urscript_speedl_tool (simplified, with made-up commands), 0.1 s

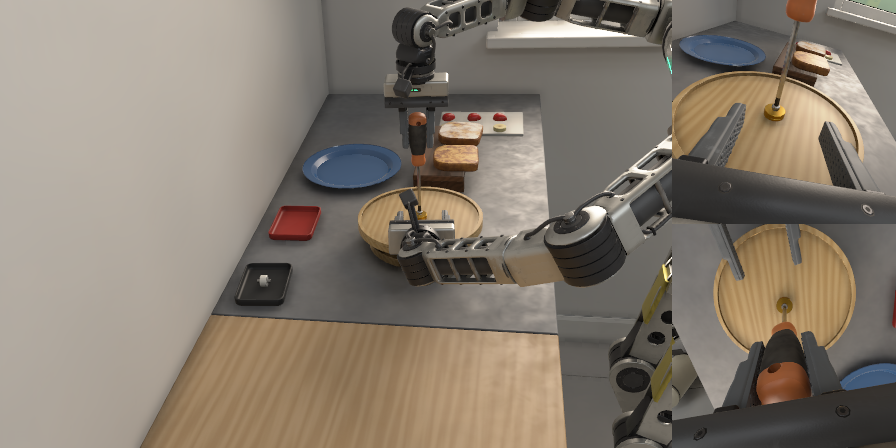R 105 606 1326, 0 100 0, -99 0 12, 33. L 104 729 1255, 10 18 98, 99 0 -10, 70. Base. Camera 1686, -4 50 86, 100 7 0

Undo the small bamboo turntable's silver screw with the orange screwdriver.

right: speedl(in_tool([0.007, -0.005, 0.000, -0.02, 0.04, -2.22]), a=5)
right: rq_move(202)
left: speedl(in_tool([0.000, 0.000, 0.000, 0.00, 0.00, 0.00]), a=5)
left: rq_move(94)
set_base([0.000, 0.000, 0.00])
